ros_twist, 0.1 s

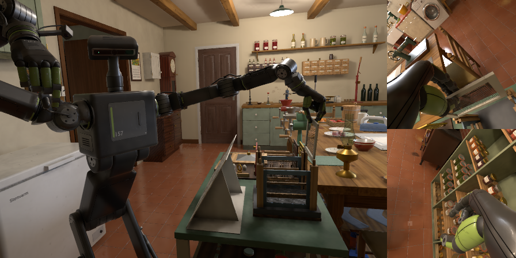R 376 -358 487, 0 0 -100, 100 0 0, 22, tips 15 21 124, 15 72 125, 6 43 74, -10 40 66, -21 39 60. L 628 482 358, -4 4 -100, -83 -56 1, 2, tips 14 -37 124, 23 -53 126, 6 -55 125, -10 -43 56, -22 -42 51. Base. Camera 990 -547 514, -69 70 -17, 72 69 -4

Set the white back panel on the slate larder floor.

right_twist: {linear: {x: 0.000, y: 0.000, z: 0.000}, angular: {x: 0.00, y: 0.00, z: 0.00}}
right_gripper: {position: 0.022}
right_thumb: {thumb_x: 0.000, thumb_y: 0.000, thumb_z: 0.000}
right_index: {index_x: 0.000, index_y: 0.000, index_z: 0.000}
right_middle: {middle_x: 0.000, middle_y: 0.000, middle_z: 0.000}
right_ring: {ring_x: 0.000, ring_y: 0.000, ring_z: 0.000}
right_little: {little_x: 0.000, little_y: 0.000, little_z: 0.000}
left_twist: {linear: {x: 0.006, y: -0.004, z: -0.025}, angular: {x: 0.00, y: 0.00, z: 0.00}}
left_gripper: {position: 0.000}
left_thumb: {thumb_x: 0.000, thumb_y: 0.000, thumb_z: 0.000}
left_index: {index_x: 0.000, index_y: 0.000, index_z: 0.000}
left_middle: {middle_x: 0.000, middle_y: 0.000, middle_z: 0.000}
left_ring: {ring_x: 0.000, ring_y: 0.000, ring_z: 0.000}
left_little: {little_x: 0.000, little_y: 0.000, little_z: 0.000}
cmd_vel: {linear: {x: 0.000, y: 0.000}, angular: {z: 0.00}}
